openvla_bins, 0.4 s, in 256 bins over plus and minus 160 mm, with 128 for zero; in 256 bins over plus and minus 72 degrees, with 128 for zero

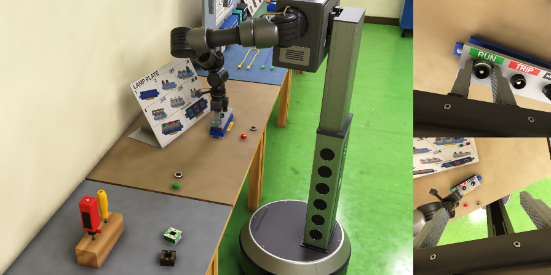R 53 -566 2210, 0 86 52, 53 -44 72, 110. L 50 -75 2250, 1 86 51, 19 -50 84, 29. Base. Camera 1166, 0 -85 -52

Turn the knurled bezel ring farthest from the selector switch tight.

128 128 128 128 128 128 255 128 127 128 128 128 129 101 128 128 128
